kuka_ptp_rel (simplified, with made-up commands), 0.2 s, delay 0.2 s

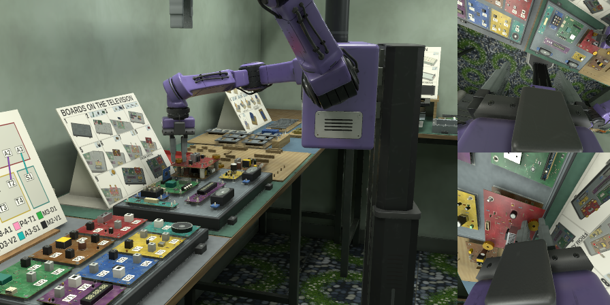R joints 78 44 94 102 -66 -106 -16, 496 -161 893, 0 0 -100, 95 30 0, 21. L joints 153 41 65 93 10 -139 102, 407 194 1287, 0 0 -100, 0 -100 0, 94. Torso joints 749. Base. Camera 132 1513 1275, 12 -97 -21, -99 -13 1

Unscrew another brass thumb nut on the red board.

R: PTP_REL {A1 -3.03, A2 -0.30, A3 3.43, A4 -0.09, A5 -0.64, A6 -2.22, A7 -24.70}
R: GRIP(0.0)
L: PTP_REL {A1 -0.10, A2 0.17, A3 0.10, A4 0.31, A5 -0.26, A6 0.23, A7 0.00}
SET_torso({t1 1.4})
